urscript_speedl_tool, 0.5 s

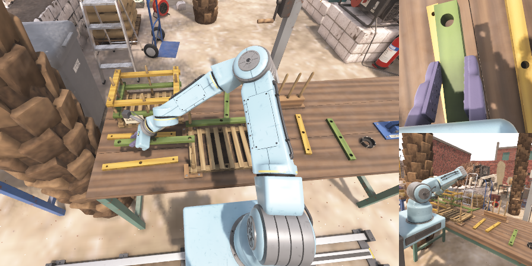R -264 639 431, -76 65 -6, -7 0 100, 25. Base. Head -6 54. Camera 756, 0 81 58, 100 0 0

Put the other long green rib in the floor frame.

speedl(in_tool([-0.022, -0.059, -0.221, 0.01, -0.01, -0.01]), a=5)
rq_move(195)
set_base([0.000, 0.000, 0.000])
set_head([0.00, 0.00])
